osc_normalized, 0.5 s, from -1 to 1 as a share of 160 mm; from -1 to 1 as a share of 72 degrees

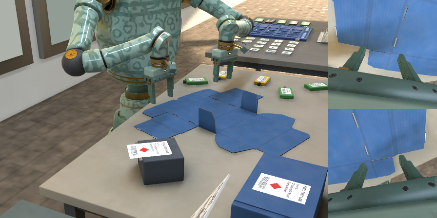R 392 -186 87, 0 6 -100, 2 -100 -6, 73. L 390 148 86, 0 -6 -100, 2 -100 6, 74. Base. Camera 1364 -1011 589, -70 60 -40, 65 76 0

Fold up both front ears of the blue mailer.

[-0.333, -0.051, -0.261, 0.004, 0.000, 0.000, -0.46, -0.330, 0.040, -0.263, -0.006, -0.002, 0.000, -0.45, 0.000, 0.000, 0.000]
